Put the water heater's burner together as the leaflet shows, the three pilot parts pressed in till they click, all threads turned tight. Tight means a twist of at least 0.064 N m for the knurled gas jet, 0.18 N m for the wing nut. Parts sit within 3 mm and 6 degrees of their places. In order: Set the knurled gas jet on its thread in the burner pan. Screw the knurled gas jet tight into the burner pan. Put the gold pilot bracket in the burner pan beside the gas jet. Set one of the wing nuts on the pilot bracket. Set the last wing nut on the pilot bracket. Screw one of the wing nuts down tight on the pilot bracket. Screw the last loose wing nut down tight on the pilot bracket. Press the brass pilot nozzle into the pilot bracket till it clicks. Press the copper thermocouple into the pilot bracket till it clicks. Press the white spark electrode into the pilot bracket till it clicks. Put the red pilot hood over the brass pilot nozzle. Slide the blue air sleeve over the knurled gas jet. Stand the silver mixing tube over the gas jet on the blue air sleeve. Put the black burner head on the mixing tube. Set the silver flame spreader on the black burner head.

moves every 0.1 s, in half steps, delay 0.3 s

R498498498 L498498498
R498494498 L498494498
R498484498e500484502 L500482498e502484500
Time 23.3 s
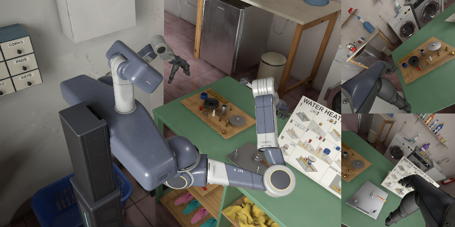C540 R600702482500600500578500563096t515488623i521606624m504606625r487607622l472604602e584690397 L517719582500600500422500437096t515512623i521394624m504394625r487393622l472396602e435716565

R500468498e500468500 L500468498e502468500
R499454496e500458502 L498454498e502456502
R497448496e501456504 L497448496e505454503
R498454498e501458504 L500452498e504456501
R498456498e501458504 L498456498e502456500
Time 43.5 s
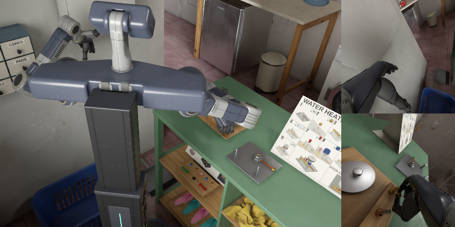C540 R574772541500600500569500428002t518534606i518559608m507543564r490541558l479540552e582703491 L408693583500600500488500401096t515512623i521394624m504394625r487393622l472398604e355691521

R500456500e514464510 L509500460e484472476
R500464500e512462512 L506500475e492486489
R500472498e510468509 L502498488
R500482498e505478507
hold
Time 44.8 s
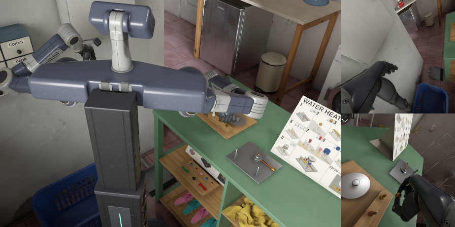C540 R574756541500600500569500428003t518534606i518559608m507545562r490542556l478542551e587692493 L412693564500600500488500401096t515512623i521394624m504394625r487393622l472398604e346680510

B499501504
B497505517
B494511535
B490515551
B488517560
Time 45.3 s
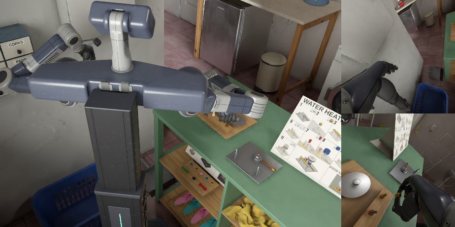C540 R572757543500600500571500429003t518534606i518559608m507545562r490542556l478542551e585692495 L410693562499600500490500400096t515512623i521394624m504394625r487393622l472398604e344680507

B488518562
B489517557
B491514547
L506498501 B494509532
B497503514
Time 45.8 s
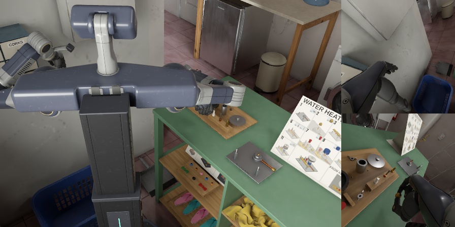C540 R541756558500600500584500446003t518534606i518559608m507545562r490542556l478542551e565692514 L378693542500600500511500401096t515512623i521394624m504394625r487393622l472398604e327680475

hold
hold
hold
hold
hold
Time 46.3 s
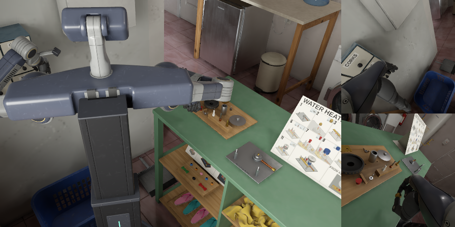C540 R533756561500600500587500451003t518534606i518559608m507545562r490542556l478542551e559692519 L372693536500600500517500401096t515512623i521394624m504394625r487393622l472398604e323680466

hold
hold
hold
hold
R500498500500498500500
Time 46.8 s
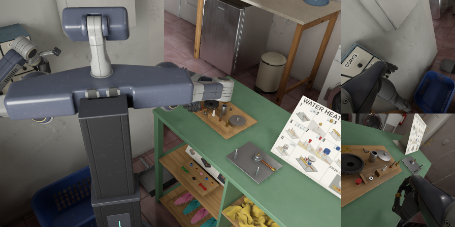C540 R533756561500600500587500451003t518534606i518559608m507545562r490542556l478542551e559692519 L371693536500600500517500401096t515512623i521394624m504394625r487393622l472398604e323680466

R496496503500496500500
R491494508500492500500e493508505
R488492514500486500500e489516506
R487490518500480500500e489508510
R488486522500474500500e490498514
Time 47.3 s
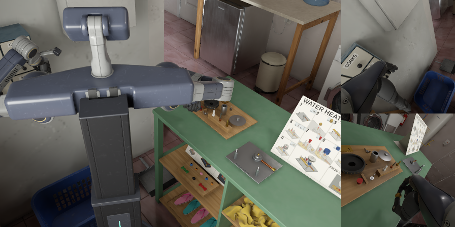C540 R532756562500600500589500454003t518534606i518559608m507545562r490542556l478542551e558692519 L371693536500600500517500401096t515512623i521394624m504394625r487393622l472398604e323680466

R490480526500472498500e492498512
R494476525500470498500e493502507
R498474525500466500500e500504498
R504472524500466500500e505508491
R512472520500466500500e506514485
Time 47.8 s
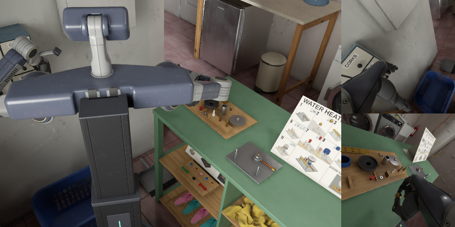C540 R529751569501600499597499476003t518534606i518559608m507545562r490542556l478542551e556693522 L371693536500600500517500401096t515512623i521394624m504394625r487393622l472398604e323680466

R515474516502468500500e506524477
R518474513502470498500e503534471
R522476510500470498500e498546466
R526476508500470498500e496550462
R531474505500468500500e497546458
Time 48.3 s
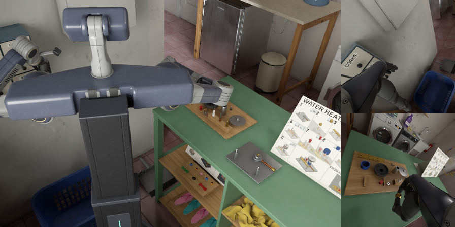C540 R532744575501600500600499507003t518534606i518559608m507545562r490542556l478542551e557698516 L372693536500600500517500401096t515512623i521394624m504394625r487393622l472398604e323680466

R539474504502466500500e500540453
R545476501502466498500e498540450
R546476494500466498500e489546449
R549478492500466498500e481548448
R553482487502468498500e475550449
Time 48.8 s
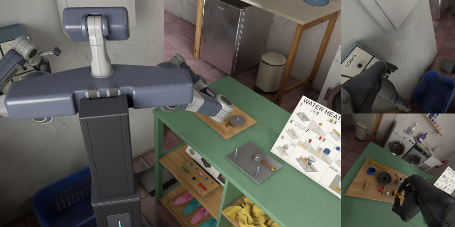C540 R540738577502600500594498534003t518534606i518559608m507545562r490542556l478542551e557708507 L371693536500600500517500401096t515512623i521394624m504394625r487393622l472398604e323680466

R554484483502468498500e468550455
R557488478500470498500e463548460
R561490476500472498500e458544467
R562492469502472500500e457540473
R563496463502472500500e458536479
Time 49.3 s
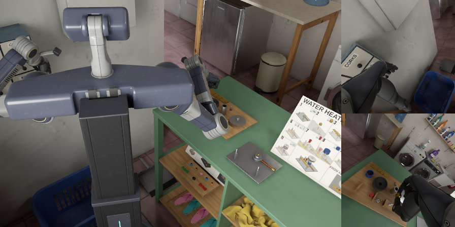C540 R556733573503600501578497563003t518534606i518559608m507545562r490542556l478542551e550724491 L372693536500600500517500401096t515512623i521394624m504394625r487393622l472398604e323680466

R566500458502474498500e459530485
R567504454500476498500e462524492
R568508446500476498500t500504499r500501499e467518495
R567512440500478498500e473516496
R568516434502480498500e479512497
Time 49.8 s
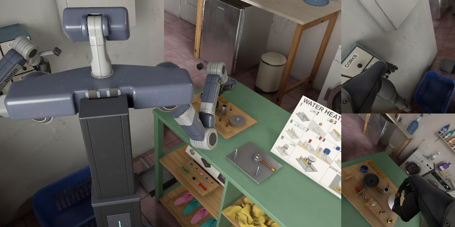C540 R574732564503600502560496580003t518534606i518559608m507545562r490542556l478542551e539733486 L372693536500600500517500401096t515512623i521394624m504394625r487393622l472398604e323680466

R565520428502482498500e484510501
R560524425500484498500e486506502
R556528422500484498500e490504504
R551530416500486498500e494502503
R547532415500488498500e498502500
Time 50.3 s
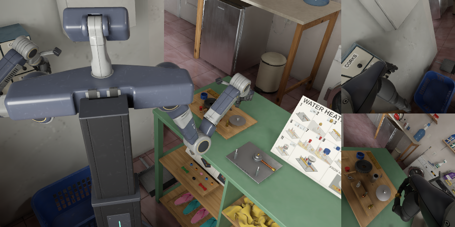C540 R591736548504600504546495589003t518534606i518558608m507545562r490543555l478542551e534735485 L372693536500600500517500401096t515512623i521394624m504394625r487393622l472398604e323680466

R541534416500490498500e500500500
R534536415500492498500e500498500
R527536418500492500500e502498500
R520534424500494500500e504498499
R516530428500494498500e504498499
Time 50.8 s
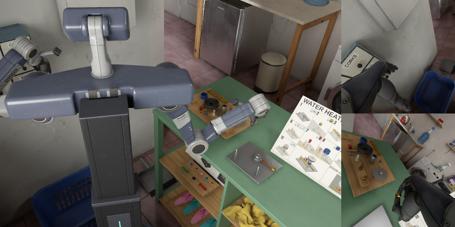C540 R605746523505600505534494594003t518534606i518558608m507545562r490543555l478542551e532736486 L372693536500600500517500401096t515512623i521394624m504394625r487393622l472398604e323680466

R511528435e506498499
R507526444500496500500e506498499
R505522455e506498497
R502516463500498500500e504498497
R501512471e504498499
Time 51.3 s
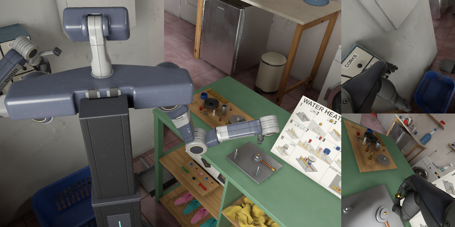C540 R609755505505600506529493595003t518534606i518558608m507545562r490543555l478542551e533735485 L372693536500600500517500401096t515512623i521394624m504394625r487393622l472398604e323680466

R501506482
R500502490
R499500496
hold
hold
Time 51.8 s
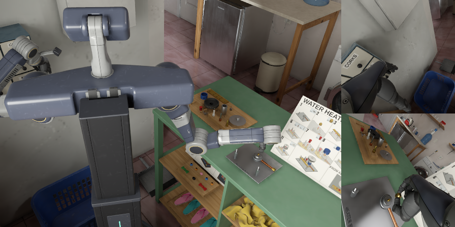C540 R609758499505600506529493596003t518534606i518558608m507545562r490543555l478542551e534735485 L372693536500600500517500401096t515512623i521394624m504394625r487393622l472398604e324680466

R500500498500498500500
R500504498
R500508498
R498512498
R498512498
R500510498
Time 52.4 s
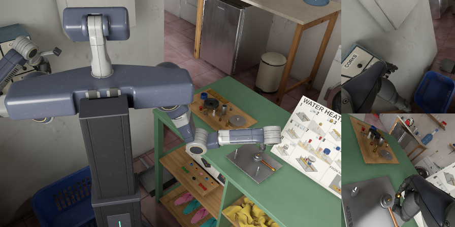C540 R609759499505600506528493596003t518534606i518558608m507545562r490543555l478542551e534735485 L372693536500600500517500401096t515512623i521394624m504394625r487393622l472398604e324680466

R500510498
R500510498
R500510498
R498510498
R498510498
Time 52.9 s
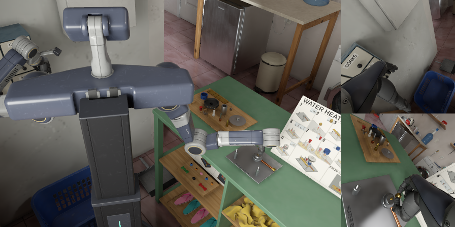C540 R609762499505600506528493596003t518534606i518558608m507545562r490543555l478542550e533736485 L372693536500600500517500401096t515512623i521394624m504394625r487393622l472398604e324680466

R500510498
R500512498
R499512496
R500510498
R500508498
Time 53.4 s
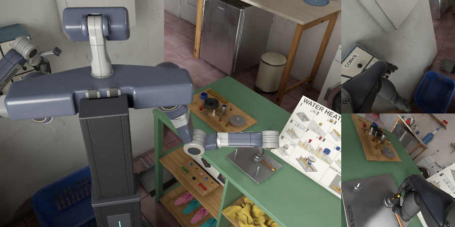C540 R609766499505600506528493596003t518534606i518558608m507545562r490543555l478542551e531736484 L372693536500600500517500401096t515512623i521394624m504394625r487393622l472398604e324680466

R498508498
R500508498
R500506498
R500504498
R500504498
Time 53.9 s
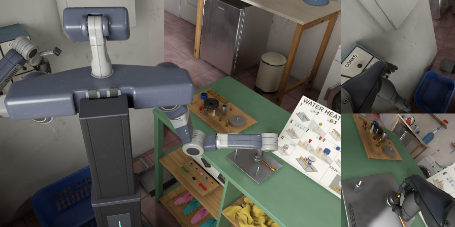C540 R608768499505600506528493596003t518534606i518558608m507545562r490543555l478542551e531737484 L372693536500600500517500401096t515512623i521394624m504394625r487393622l472398604e324680466

hold
R500502498
R500502498
hold
hold
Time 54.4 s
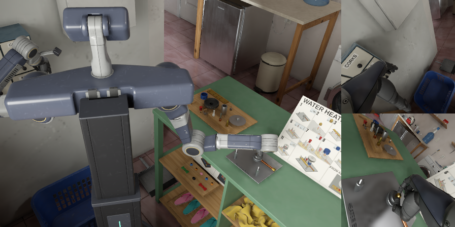C540 R609770499505600506528493596003t518533606i518558608m507545562r490543555l478542551e530737484 L372693536500600500517500401096t515512623i521394624m504394625r487393622l472398604e324680466

R499500496493520507500
R501498496490544512500
R499498496493570507500
R499498494496588503500
R497498494500596500500
R497500494500598500500
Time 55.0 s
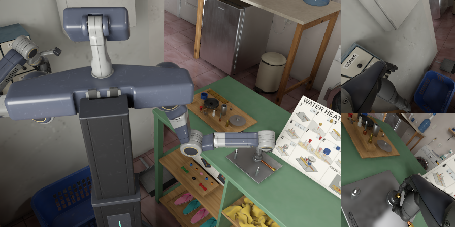C540 R608769499500600500556500583004t518533607i518558608m507545562r490543555l478542551e525739486 L372693536500600500517500401096t515512623i521394624m504394625r487393622l472398604e323680466

R497500494500596500500
R497500494500594500500
R495500497500594500500
R495500497498596500500
R495500497498598500500
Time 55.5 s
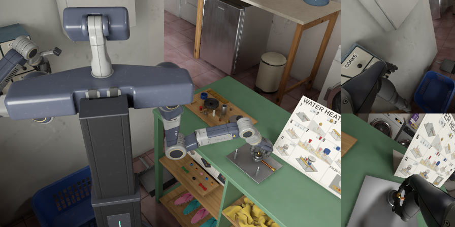C540 R608769498499600500600501508004t518533607i518559608m507545562r490543555l478542550e510742485 L372693536500600500517500401096t515512623i521394624m504394625r487393622l472398604e324680466

R496498499498598500500
R496498501500598500500
R496498501500596500500t500504498i501494497e558472555
R498498500500580500500t500502499i500498499
R498498500500556500500t500499500i500501500
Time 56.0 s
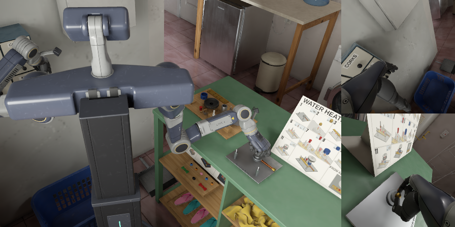C540 R607770498500600500567500426004t518533607i518558608m507545562r490543555l478542550e517739495 L372693536500600500517500401096t515512623i521394624m504394625r487393622l472398604e324680466

R498498498500512500500t500498500i500502500
R499498496500468500500t500496502i499503500
R499500496502432500500t500496500i499503499
R501500496502408500500i499504500m500500501r500500501l500500501
R502498498500398500500t500500499m500499505r500498504l500499504
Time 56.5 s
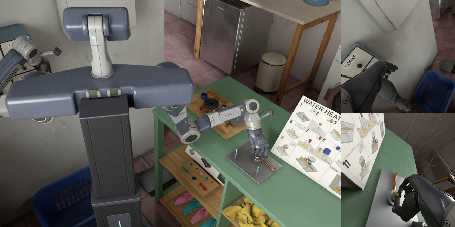C540 R607770498500600500537500407006t518532607i518560608m507545562r490543555l478542550e524735502 L372693536500600500517500401096t515512623i521394624m504394625r487393622l472398604e323680466

R504498497500396500500i500501500m500498507r500497505l501497504
R504500497502398500500m500499508r500498506l500499504
R504500497502402500500m500500506l500500502
R504498499502404498500m500500505l500500502
R504498499502406498500r500500502
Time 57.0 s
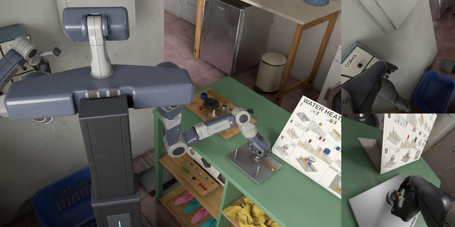C540 R607770498499600500598501478010t518529607i518564608m507543569r490540561l478539555e510742486 L371693536500600500517500401096t515512623i521394624m504394625r487393622l472398604e323680466

R504500497502404500500r500500502l500500502e544494497
R504500499502398502500r500500502l501500502
R504498499502396500500t500505500i501495500r500500502l501499503
R504496501502396500500r500500502l501499502
R502498500502406500500i501495500
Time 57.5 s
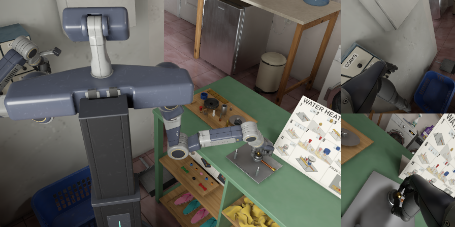C540 R608770498499600499577501564009t518529607i518564608m507543574r490540564l478540557e518741485 L371693536500600500517500401096t515512623i521394624m504394625r487393622l472398604e323680466

R502498498502428500500t499500500i500495500
R500498498t500499499i500498499
R500498498500514502500t500501497i500496497m500500498r500500498l500501499
R497500496500554500500t501505497i501495496m500500497r500500497l501500497
R497498494500584500500m500500497
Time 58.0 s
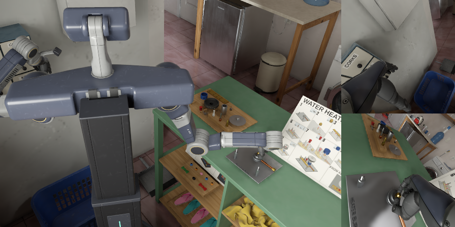C540 R609769499500600500516500599004t518532607i518559609m507543574r490540566l479539559e535735484 L372693536500600500517500401096t515512623i521394624m504394625r487393622l472398604e324680466

R497498494500600500500t500506498i501494498m500500497r500500497l501500497
R495498495500604500500m500500497r500500497
R495498495500604500500t501505498m500500497l500500498
R497500496500602498500i501493497m500500497r500500497l500500498
R497500496500600498500i501493496m500500497l500500498e461502519
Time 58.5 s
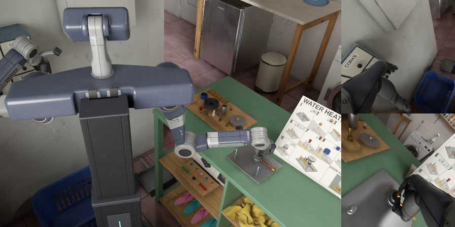C540 R608770498499600500573501568003t517533606i518559608m507543570r490540563l479539556e522740485 L372693536500600500517500401096t515512623i521394624m504394625r487393622l472398604e323680466

R496500499500600500500m500500497r500501497l500501498
R496500499498600500500
R496500499498602500500m500501498r500501498l500501498
R496498501498604500500
R498498500498604500500m500501498r499501498l500501499
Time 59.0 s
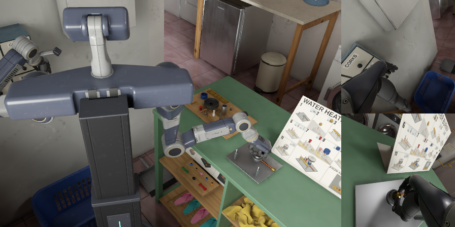C540 R607770498499600501596501472002t518534606i518559608m507543565r490541558l479540553e509742490 L372693536500600500517500401096t515512623i521394624m504394625r487393622l472398604e324680466

R498498500498596500500t500503499i501496498m500500499r500501499
R498496500500576500500t500501500i500499500m500499501r500500501l500500501
R500496500500552500500t500499500i500501500
R500498500500526500500t500497501i499503500
Rt500496500i499504499
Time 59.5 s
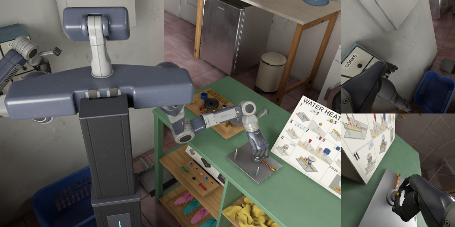C540 R607770498500600500539500408003t518533606i518559608m507544563r490541557l478541551e521735505 L372693536500600500517500401096t515512623i521394624m504394625r487393622l472398604e323680466

hold
R500498498t500499499i500502500m500500502r500499501l500499501
R500498498500490500500i500501500m500500505r500500502l500500503
R500500498500472500500m500500506r499501504l500500503
R500502498500448502500m500500506r499501504l500499503
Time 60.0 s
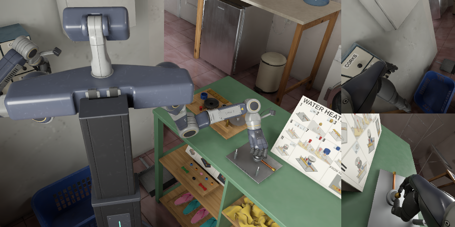C540 R607769499500600500528500404009t518529607i518563607m507543565r490541558l478541552e524733508 L372693536500600500517500401096t515512623i521394624m504394625r487393622l472398604e323680466

R501500496500420500500m499500505r500500504l500500502
R501498496500402500500r500500502
R501498496502396500500r500500502l501500502
R501500496502398500500r500500502
R504500497502400500500
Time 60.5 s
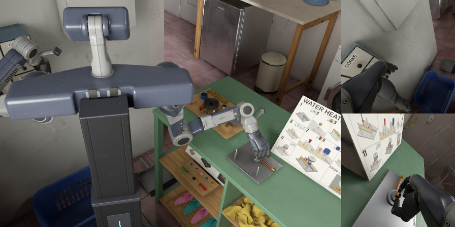C540 R607770498499600500576500435009t518530606i518564608m506543573r490541564l478540557e514739497 L372693536500600500517500401096t515512623i521394624m504394625r487393622l472398604e323680466

R504500499502400500500r500499501l500500501e496506466
R504500499502402498500r500499501e515504467
R504500497502402500500
R502500498502398500500l500499501
R504498499502396500500t500505500i501495500
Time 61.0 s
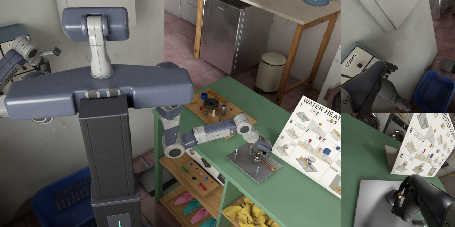C540 R608770498500600499597501523009t518530606i518564608m506543574r490540566l478540559e510742485 L371693536500600500517500401096t515512623i521394624m504394625r487393622l472398604e324680466

R504498499502396500500e588474495
R502498502502400502500i500495500l501500500
R502498498502420502500t500497500i500495500
R502498498502448500500t500499499i500499499
R500500498500494500500t500502498i501497497m500500499r500500498l500500499
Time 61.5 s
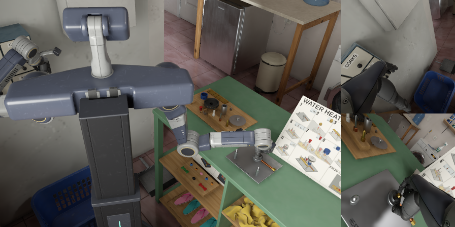C540 R608770499500600499537501593003t518533606i519560608m506543574r490540566l478539560e530737485 L372693536500600500517500401096t515512623i521394624m504394625r487393622l472398604e324680466

R497500496500538502500t500505498i501495497m501500497r500500497l500500497
R497498496500574500500t500503499i500496498l501500497
R497498494500596500500t500501500i500497500m500500497r500500497
R497498494500602500500i500497499m500500497r500500497l501501498
R497500494500604500500t501502499i501496498m500500497l500500498
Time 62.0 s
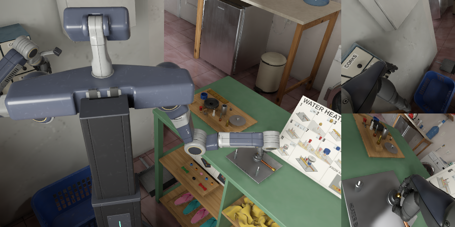C540 R608770499500600500544500590003t518533605i518559607m507543571r490540564l479539557e528738485 L372693536500600500517500401096t515512623i521394624m504394625r487393622l472398604e324680466

R497500496500602500500t501503499m500500497r500500497l500500498
R495500497500600498500i501494497m500500497r500500497l500500498e453506510
R495500497498600498500t500504498m500500497l500501498
R495500497498600500500m500500497r500501498l500501498
R495500497500602500500i501493497m500501498r500501498
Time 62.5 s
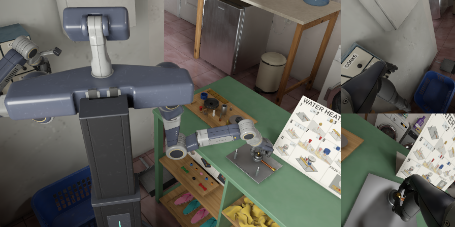C540 R608770498500600500599500516003t518534606i518559608m506543567r490540560l479539554e510742486 L372693536500600500517500401096t515512623i521394624m504394625r487393622l472398604e324680466

R496500499498602500500m500501498l500501499
R496500499498604500500m500501499r500501499l500501499
R496498501498602500500t500503499i501495498m500501499
R496498501498584500500t500501499i500498499m500500501
R496498501500560500500t500499500i500501500r500499500l500499501
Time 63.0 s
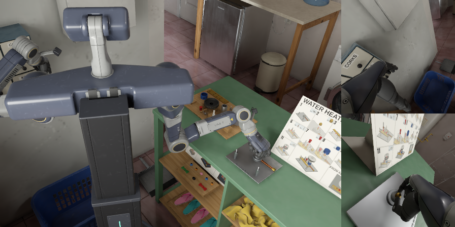C540 R607770498500600500577500436003t518534605i518559608m506544563r490541557l478541552e512741493 L372693536500600500517500401096t515512623i521394624m504394625r487393622l472398604e324680466

R498498498500514500500t500498500i500502500m500499501
R499498496500470500500t500496501i500503499
R499498496500432502500
R501500496502408502500t500498500i500503500r500500501
R502500498502398500500m500500505r500500503l501499502
